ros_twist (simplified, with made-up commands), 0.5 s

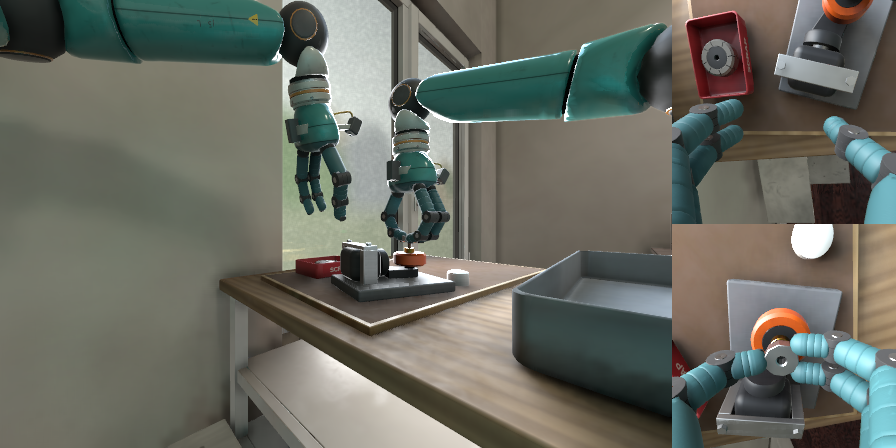R 615 -51 82, 0 0 -100, -81 -59 0, 16, tips 0 -20 129, 12 13 131, -12 12 131. L 574 84 141, 29 -9 -95, -77 -61 -17, 64, tips 0 41 146, 12 -40 146, -12 -41 147. Base. Head 8 0. Camera 173 13 114, 99 14 0, 14 -99 0

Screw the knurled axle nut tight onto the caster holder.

right_twist: {linear: {x: 0.002, y: 0.000, z: -0.004}, angular: {x: 0.00, y: 0.00, z: 0.00}}
right_gripper: {position: 0.001}
right_thumb: {thumb_x: 0.000, thumb_y: 0.000, thumb_z: 0.000}
right_index: {index_x: 0.000, index_y: 0.000, index_z: 0.000}
right_middle: {middle_x: 0.000, middle_y: 0.000, middle_z: 0.000}
left_twist: {linear: {x: 0.000, y: 0.000, z: 0.000}, angular: {x: 0.00, y: 0.00, z: 0.00}}
left_gripper: {position: 0.064}
left_thumb: {thumb_x: 0.000, thumb_y: 0.000, thumb_z: 0.000}
left_index: {index_x: 0.000, index_y: 0.000, index_z: 0.000}
left_middle: {middle_x: 0.000, middle_y: 0.000, middle_z: 0.000}
cmd_vel: {linear: {x: 0.000, y: 0.000}, angular: {z: 0.000}}
head: {pan: 0.00, tilt: 0.00}
